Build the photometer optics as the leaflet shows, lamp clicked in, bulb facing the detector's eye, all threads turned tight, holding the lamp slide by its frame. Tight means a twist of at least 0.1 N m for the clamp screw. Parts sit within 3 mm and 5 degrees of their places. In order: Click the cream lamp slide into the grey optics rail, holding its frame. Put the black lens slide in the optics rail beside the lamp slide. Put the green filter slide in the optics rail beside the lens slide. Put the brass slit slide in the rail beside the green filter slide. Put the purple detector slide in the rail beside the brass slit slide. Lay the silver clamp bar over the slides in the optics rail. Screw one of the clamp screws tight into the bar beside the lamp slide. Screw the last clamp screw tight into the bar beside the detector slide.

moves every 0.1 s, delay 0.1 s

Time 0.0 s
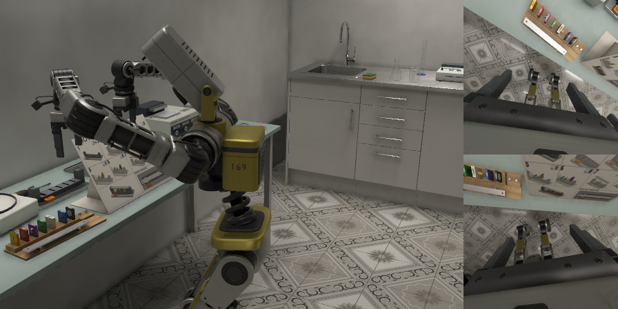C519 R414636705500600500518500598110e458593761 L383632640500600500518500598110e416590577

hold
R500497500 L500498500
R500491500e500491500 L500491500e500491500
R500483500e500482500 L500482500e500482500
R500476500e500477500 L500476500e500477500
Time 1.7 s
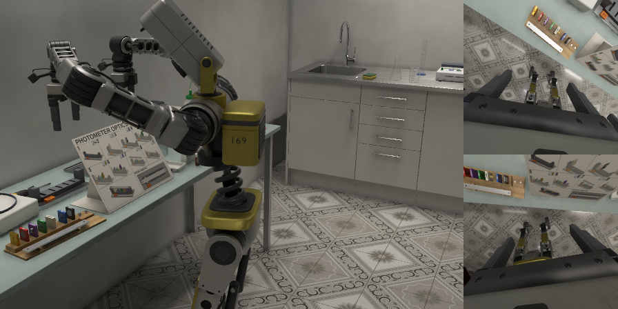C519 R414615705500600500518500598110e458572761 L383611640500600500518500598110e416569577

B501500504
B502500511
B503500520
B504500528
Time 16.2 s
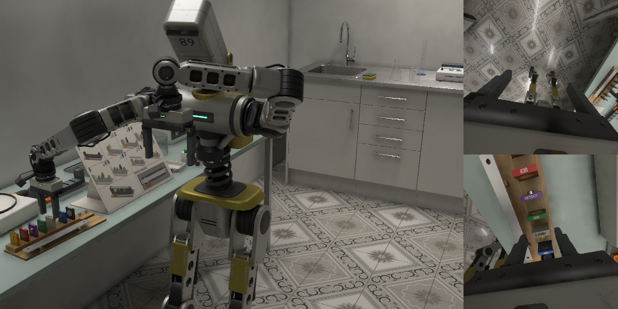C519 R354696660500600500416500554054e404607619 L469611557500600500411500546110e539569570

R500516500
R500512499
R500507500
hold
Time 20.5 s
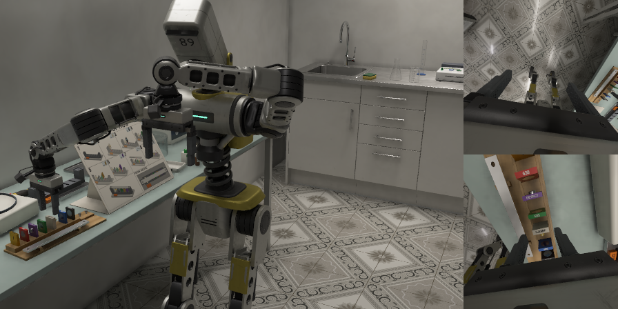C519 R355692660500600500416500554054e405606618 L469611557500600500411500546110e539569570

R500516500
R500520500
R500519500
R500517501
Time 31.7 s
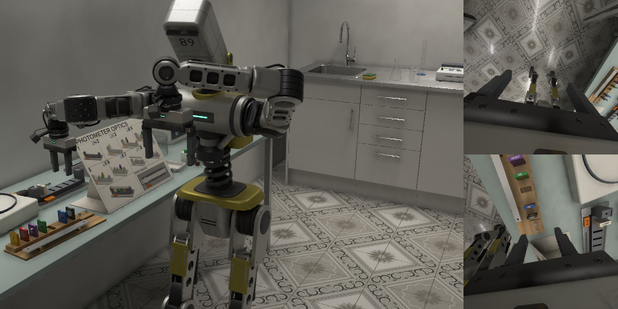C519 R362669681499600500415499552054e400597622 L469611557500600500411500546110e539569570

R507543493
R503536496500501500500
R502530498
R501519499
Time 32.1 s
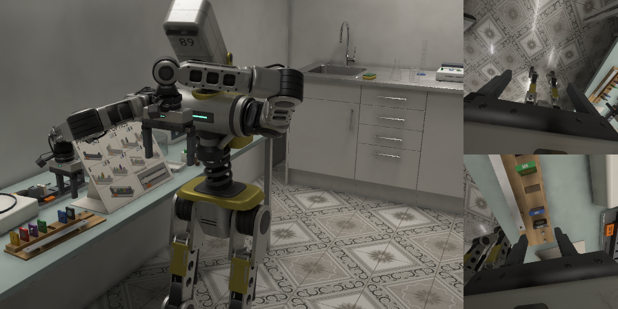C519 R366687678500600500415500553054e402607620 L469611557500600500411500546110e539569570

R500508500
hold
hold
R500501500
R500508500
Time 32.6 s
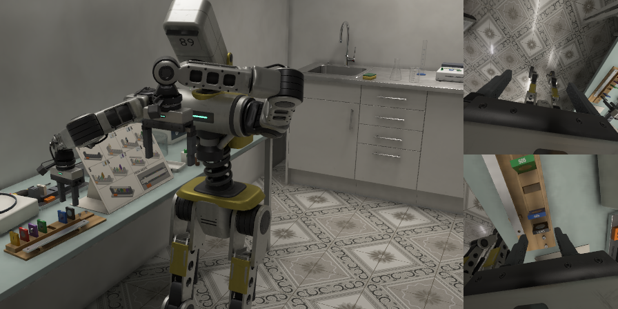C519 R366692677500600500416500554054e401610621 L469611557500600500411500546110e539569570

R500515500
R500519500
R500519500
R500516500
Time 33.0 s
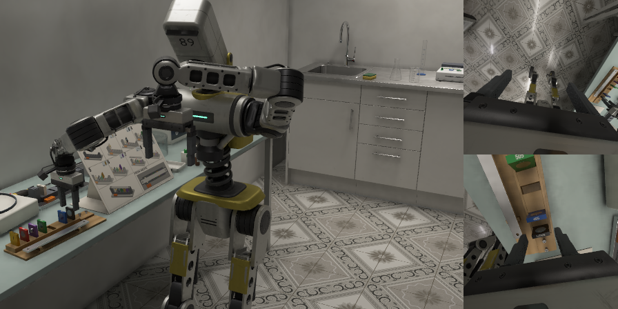C519 R366697677500600500416500554054e401613621 L469611557500600500411500546110e539569570

R501513500
R500507500
R500502500
R500500500
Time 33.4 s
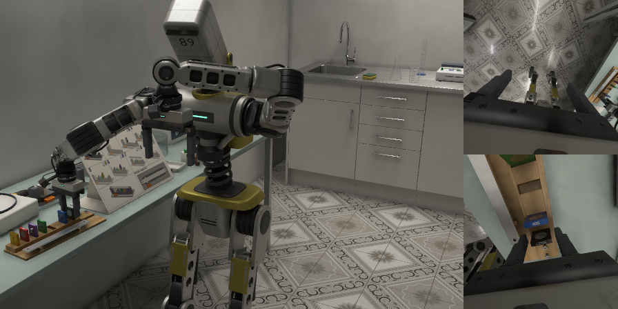C519 R366703677500600500416500554054e400617622 L469611557500600500411500546110e539569570

hold
R500500500500499500460
R500500500500499500460
R500500500500500500460
R500500500500500500490
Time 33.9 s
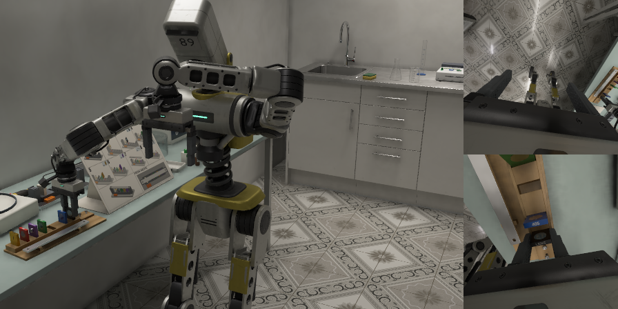C519 R366703677500600500415500553035e400617622 L469611557500600500411500546110e539569570

R500499500500500500490
R500493500500500500490
R500485500
R500476500
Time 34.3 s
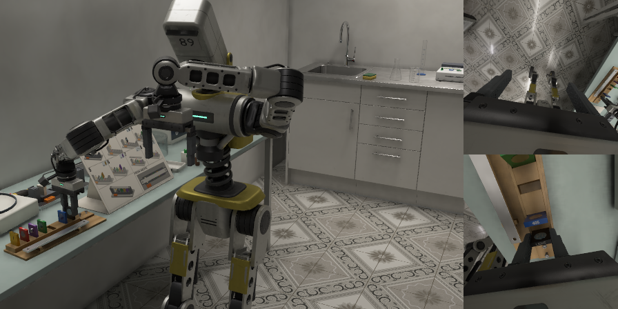C519 R366701678500600500415500553035e400616622 L469611557500600500411500546110e539569570

R500468500
R499459501
R498452504
R494446510500499500500
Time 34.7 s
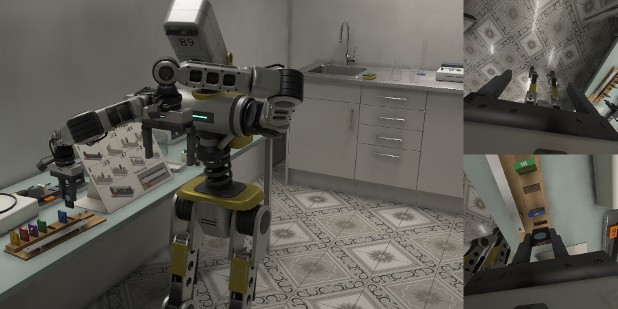C519 R366686678500600500415500553035e402608620 L469611557500600500411500546110e539569570

R490444516
R484448526500499499500
R478455534500499499500
R473467543500499500500
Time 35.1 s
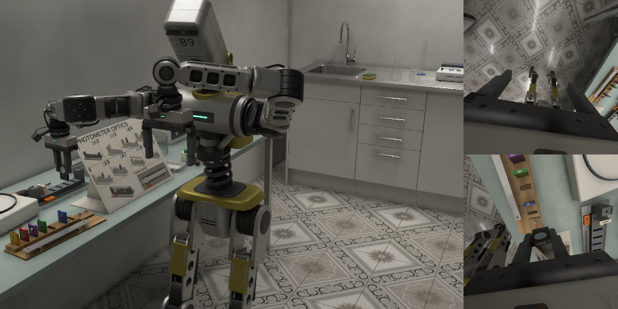C519 R361663686500600500415500552035e398595623 L469611557500600500411500546110e539569570

R469478549500499500500
R467489552500498500500
R467498553
R468509552
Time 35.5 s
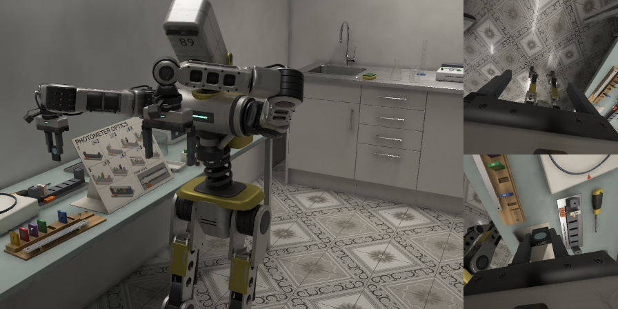C519 R348655707501600499413501550035e380591640 L469611557500600500411500546110e539569570

R468519550500499501500
R471531545
R476541538501499501500
R482548527501499501500
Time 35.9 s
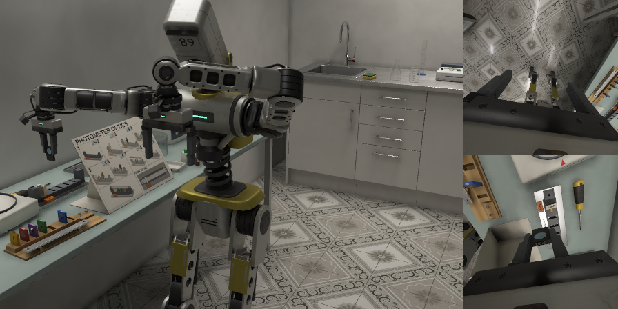C519 R336664728501600499413501549035e367595662 L469611557500600500411500546110e539569570

R487550518
R492547510
R496542505500499501500
R498534501
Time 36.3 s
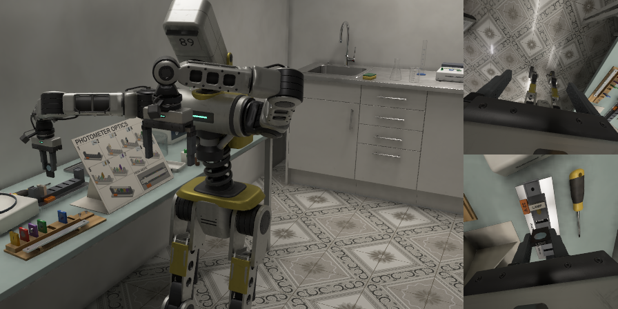C519 R331685735501600500412501548035e364604675 L469611557500600500411500546110e539569570

R499526500
R500515500
R500505500
hold
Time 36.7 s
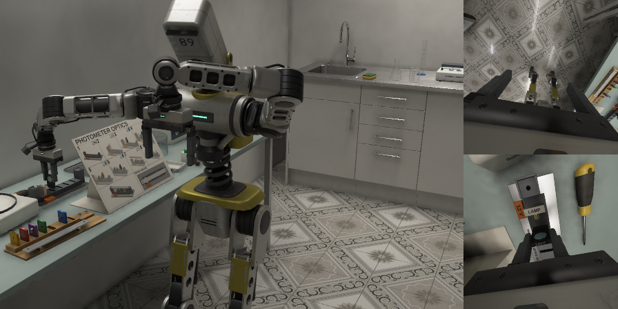C519 R331694735500600500412500547035e363609678 L469611557500600500411500546110e539569570

hold
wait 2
R501502500
R501504500
R501505500
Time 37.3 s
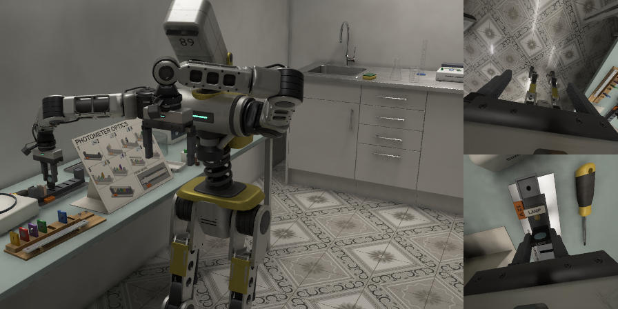C519 R331694735500600500412500547035e363609678 L469611557500600500411500546110e539569570

R500506500
R500506500
R500506500
R500506500
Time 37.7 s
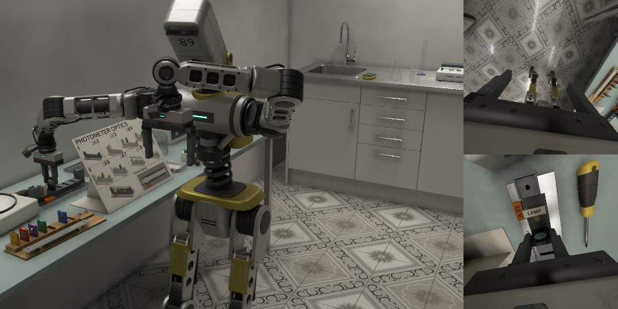C519 R331697735500600500412500547035e363610679 L469611557500600500411500546110e539569570

R500506500
R500505500
R500504500
R500504500
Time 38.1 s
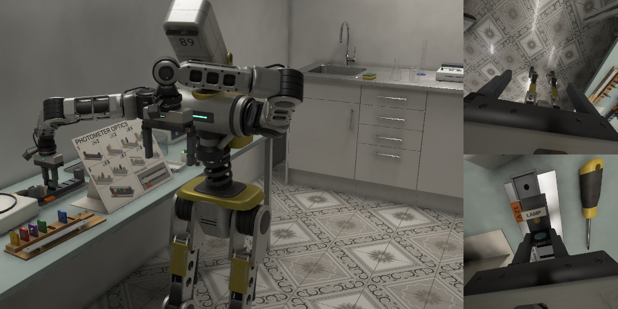C519 R331699735500600500412500547035e363611680 L469611557500600500411500546110e539569570

R500505500
R500505500
R500504500
hold
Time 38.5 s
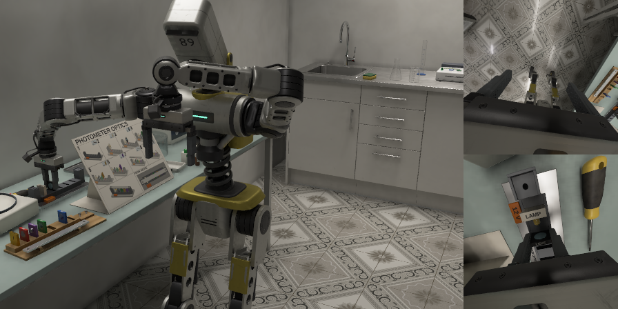C519 R331701735500600500412500547035e363612680 L469611557500600500411500546110e539569570

hold
R500501500
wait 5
R500501500500500500519
hold
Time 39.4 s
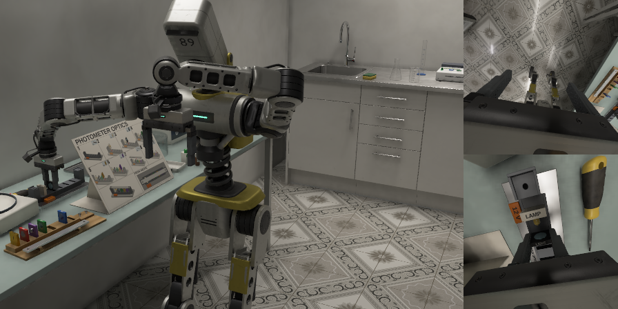C519 R331701735500600500412500547035e363612680 L469611557500600500411500546110e539569570

hold
hold
R500499499
R500493499
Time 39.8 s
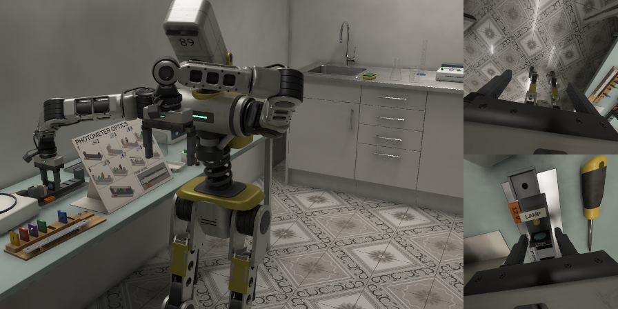C519 R331701735500600500412500547054e363612681 L469611557500600500411500546110e539569570

R500483500
R500473500500501500500
R501466498
R503466484
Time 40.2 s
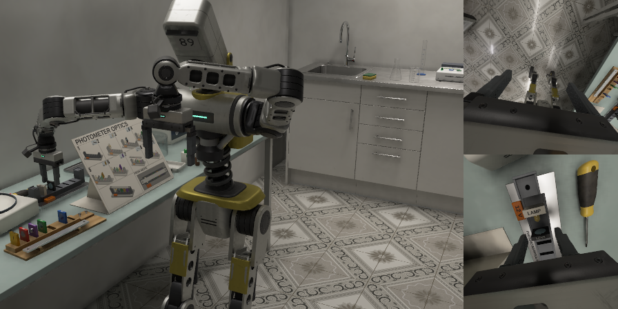C519 R331695735500600500412500548054e363609678 L469611557500600500411500546110e539569570

R506471468
R506482453500501500500
R503493444
R495499442500501499500
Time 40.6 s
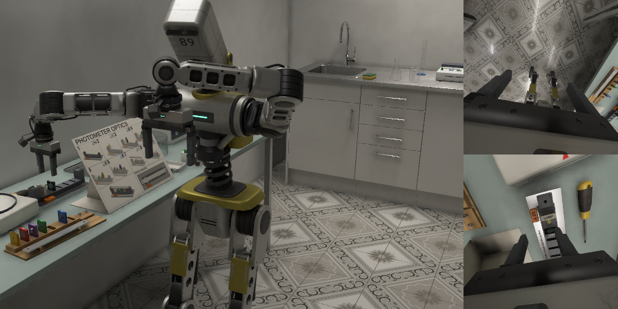C519 R333683723500600500413500549054e366602664 L469611557500600500411500546110e539569570

R486500443500501499500
R483501443500501500500
R485501442500501500500
R497500443500502500500
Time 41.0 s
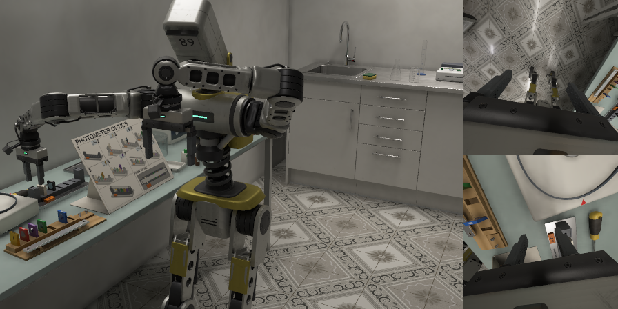C519 R328682699500600500413500550054e373600649 L469611557500600500411500546110e539569570

R511500444
R525500448499501500500
R533500452499501500500
R536501457
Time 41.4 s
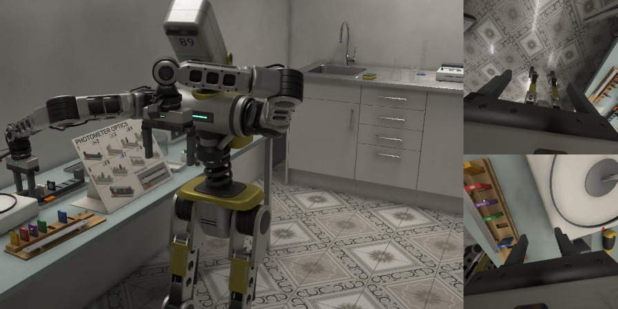C519 R331682675500600500414500552054e384599634 L469611557500600500411500546110e539569570

R534503460500501500500
R529508466
R524514472
R516519481
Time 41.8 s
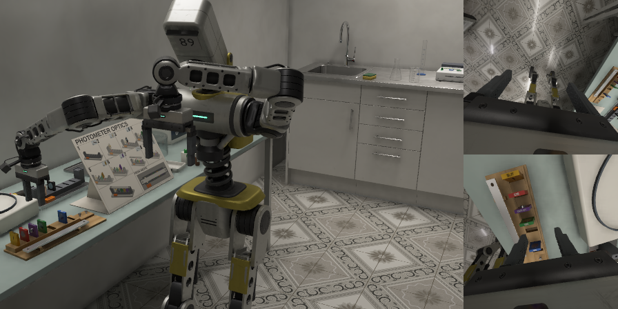C519 R345684658499600500415499553054e399597622 L469611557500600500411500546110e539569570

R509521489
R504516496
hold
hold
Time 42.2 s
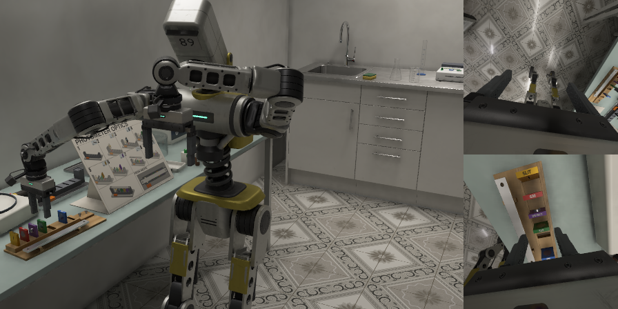C519 R350692652500600500415500553054e404601619 L469611557500600500411500546110e539569570

hold
hold
R499508500500501500500
R498516500
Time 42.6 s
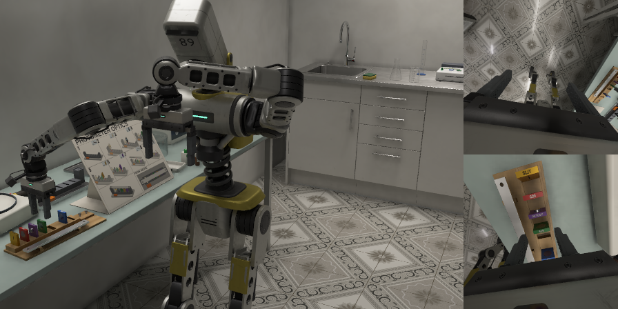C519 R350692652500600500415500553054e403601619 L469611557500600500411500546110e539569570

R499520500
R500519500
R500517500
R500513500
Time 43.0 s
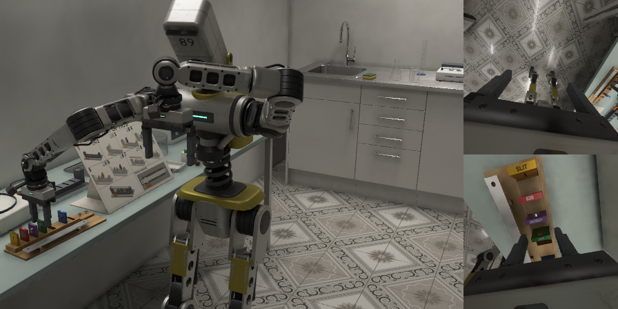C519 R350700652500600500416500554054e402606620 L469611557500600500411500546110e539569570

R500508500
hold
hold
hold
R500500500500500499460
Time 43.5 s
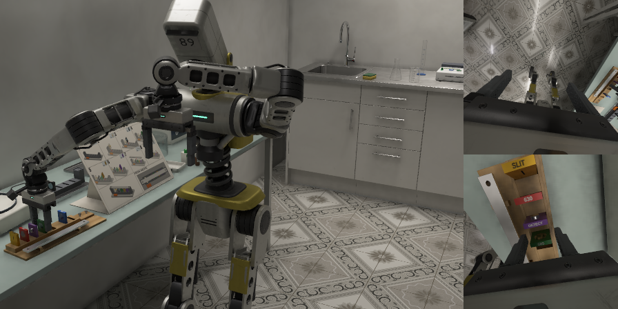C519 R350703652500600500416500554054e401608621 L469611557500600500411500546110e539569570

R500500500500500499460
R500500500500500500460
R500500500500500500490
R500496500500500500490
R500489500500500500490
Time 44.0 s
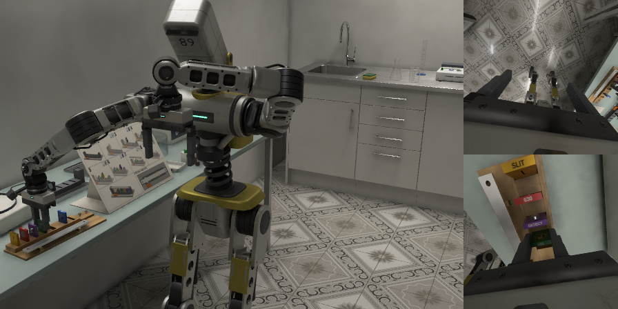C519 R350703652500600500416500554035e401608621 L469611557500600500411500546110e539569570

R500480500
R500471500
R499462501
R497453504
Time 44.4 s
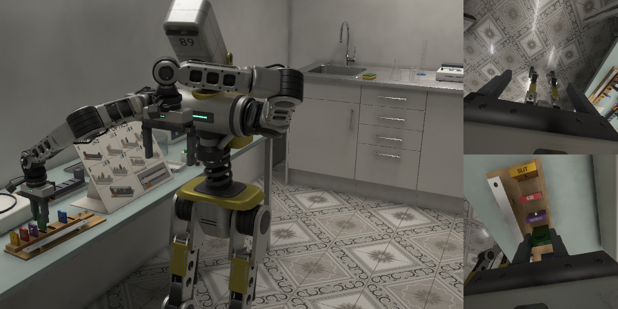C519 R349695652500600500416500554035e402603620 L469611557500600500411500546110e539569570

R490449513500499500500
R480451524e485472513
R470463535
R463478543500499500500
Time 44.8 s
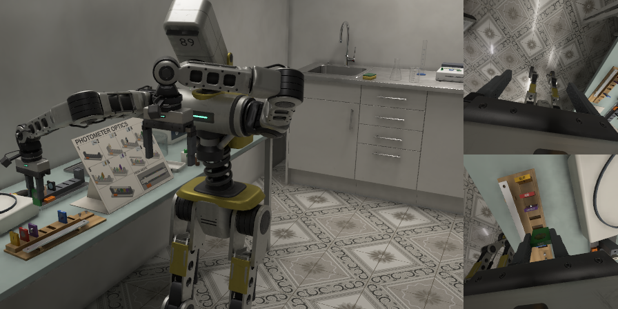C519 R345675658500600500415500553035e401591622 L469611557500600500411500546110e539569570

R461490549
R462497553500499500500
R472500556500499500500
R487500560500499501500
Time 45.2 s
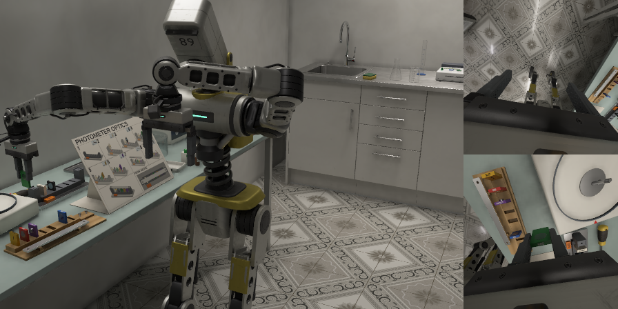C519 R330668678501600500415501552035e384591636 L469611557500600500411500546110e539569570

R504500562500499501500
R518500561501499501500
R524500559501498500500
R523500560
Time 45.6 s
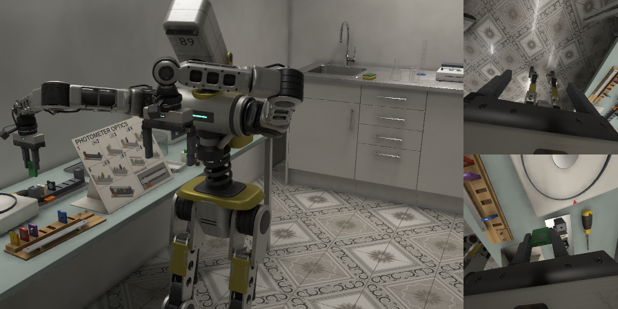C519 R330668704500600499414500551035e373591651 L469611557500600500411500546110e539569570

R516501562500499500500
R506503563
R498513555500499500500
R495531541
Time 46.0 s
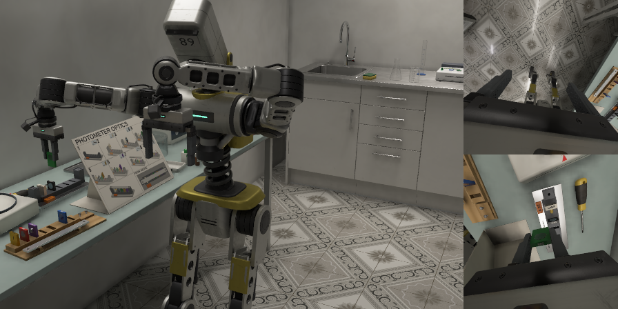C519 R337669730500600499413500549035e366592668 L469611557500600500411500546110e539569570

R495542526
R496543514
R498538505501499501500
R499531501
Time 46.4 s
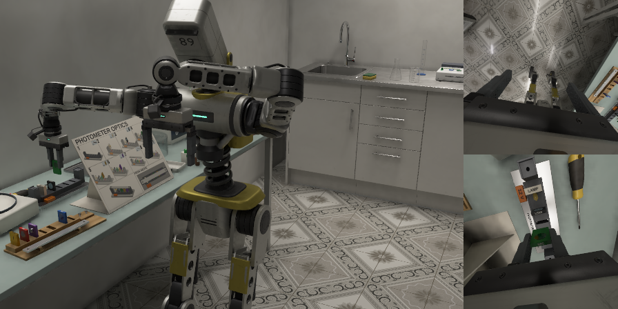C519 R335684743501600499412501548035e363599683 L469611557500600500411500546110e539569570

R500521500
R500510500
hold
hold
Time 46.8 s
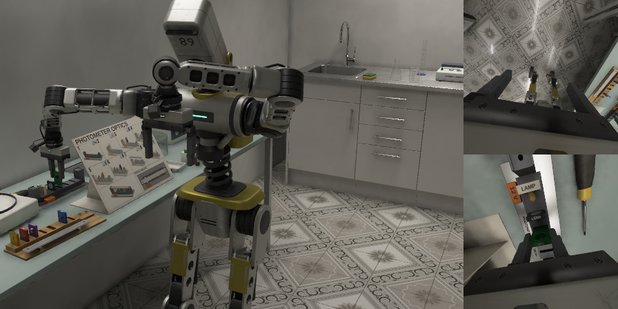C519 R335694743500600500412500547035e363603687 L469611557500600500411500546110e539569570

hold
R500501499
R501503499
R501505499
R501506500
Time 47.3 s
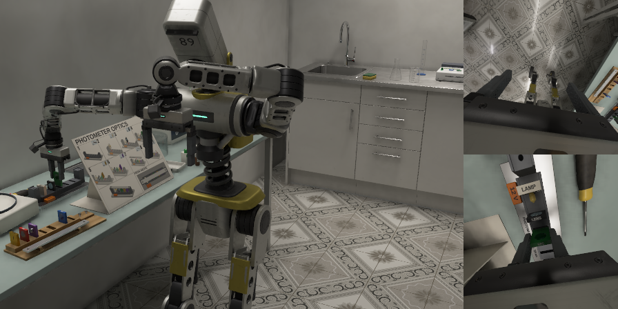C519 R335695743500600500412500547035e363603687 L469611557500600500411500546110e539569570

R500506501500501500500
R500506500
R500506500
R500506499
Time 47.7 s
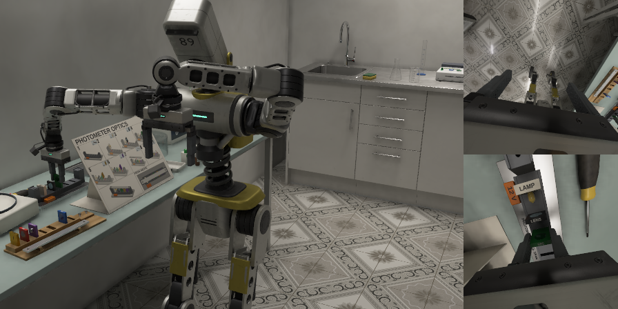C519 R335697743500600500412500548035e363604688 L469611557500600500411500546110e539569570

R500505500
R500505500
R500504500
R500504500
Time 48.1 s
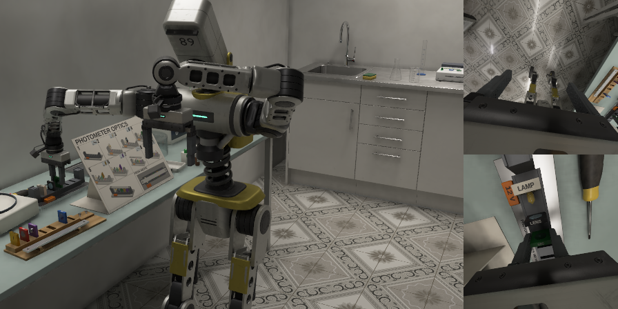C519 R335700743500600500412500548035e363605689 L469611557500600500411500546110e539569570

R500505500
R501505500
R500503500
R500500500
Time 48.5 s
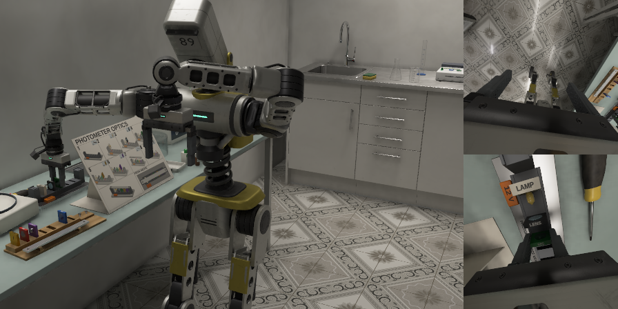C519 R335701743500600500412500548035e363606690 L469611557500600500411500546110e539569570

hold
hold
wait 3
R500500500500500500519
hold
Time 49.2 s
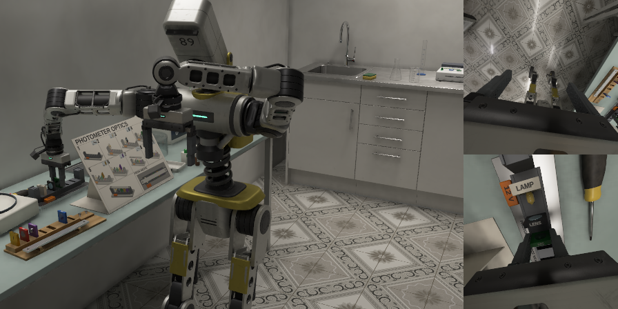C519 R335701743500600500412500548035e363606690 L469611557500600500411500546110e539569570

hold
hold
R500497500
R500488500
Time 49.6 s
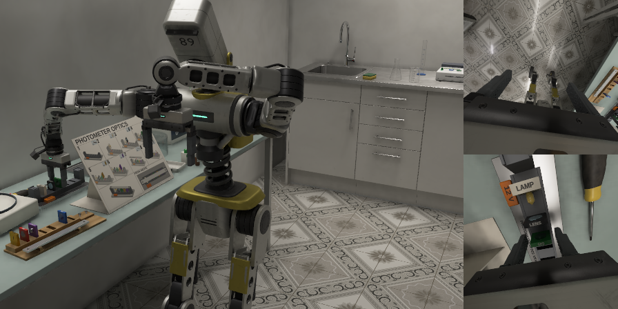C519 R335701743500600500412500548054e363606690 L469611557500600500411500546110e539569570

R500477499
R500466498
R500459494
R501455483
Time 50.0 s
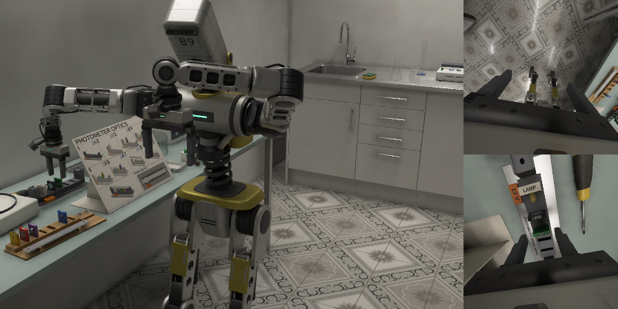C519 R335690742500600500412500548054e363602686 L469611557500600500411500546110e539569570

R500456470
R500463455500501499500
R501473446
R501483440500501500500
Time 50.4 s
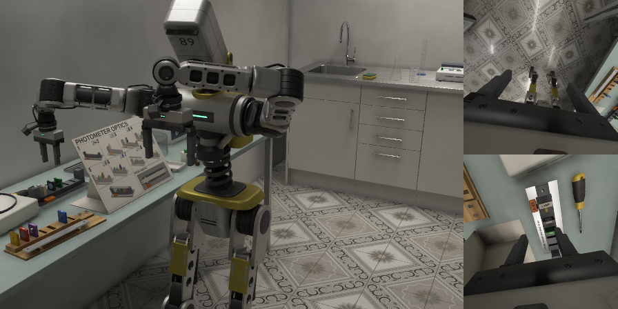C519 R335673728500600500413500549054e365593670 L469611557500600500411500546110e539569570

R501490439
R501495437499501500500
R501498437499501499500
R501500437500501499500
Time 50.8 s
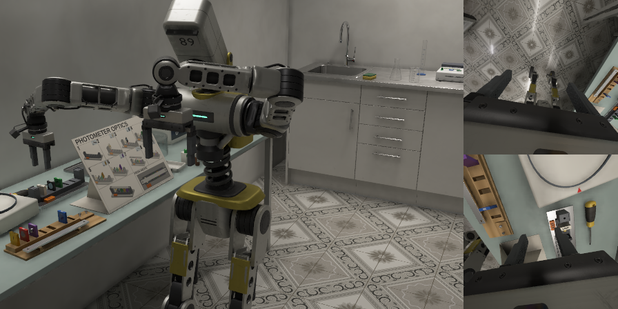C519 R335668701499600500414500550054e375588649 L469611557500600500411500546110e539569570

R501500438500501499500
R501500438
R501501437499501500500
R501503437
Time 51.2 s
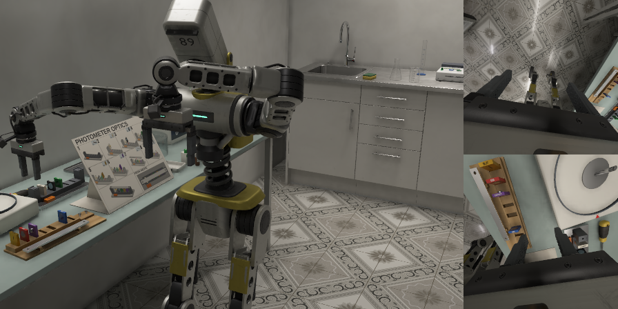C519 R336668675500600500414500551054e387589634 L469611557500600500411500546110e539569570

R501506438500501500500
R500510439500501500500
R501515441
R501522448499501500500
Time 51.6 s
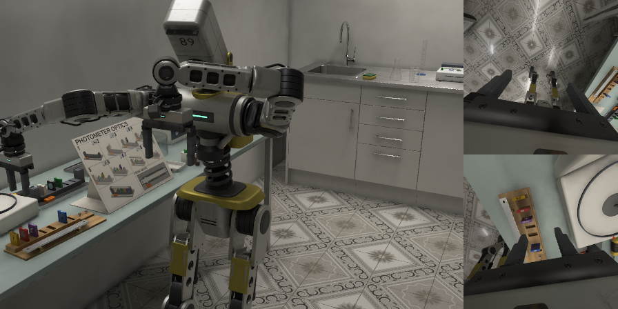C519 R335672648500600501415500553054e398592624 L469611557500600500411500546110e539569570

R501528457
R500532469
R500533480
R500530489
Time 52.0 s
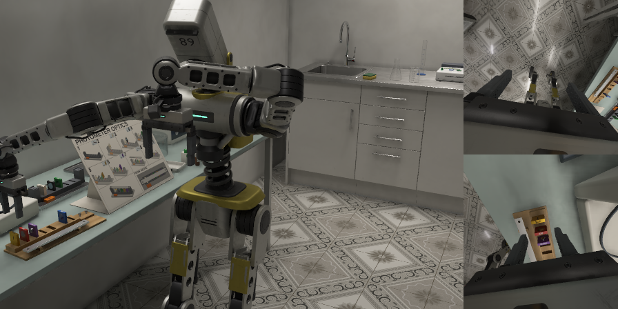C519 R336684632500600500415500553054e402601620 L469611557500600500411500546110e539569570

R500523495
R500512499
hold
hold
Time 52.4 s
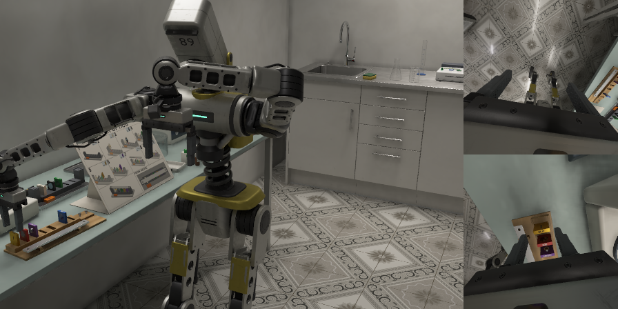C519 R336692630500600500415500553054e401607621 L469611557500600500411500546110e539569570

hold
R499508500500501500500
R499516501
R500520501
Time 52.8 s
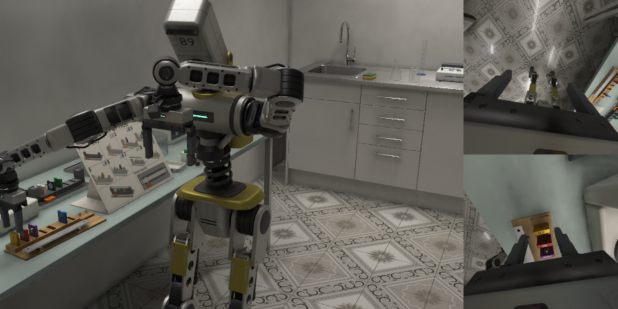C519 R336694630500600500416500554054e400608621 L469611557500600500411500546110e539569570

R500518500
R500516500
R500513500
R500508500
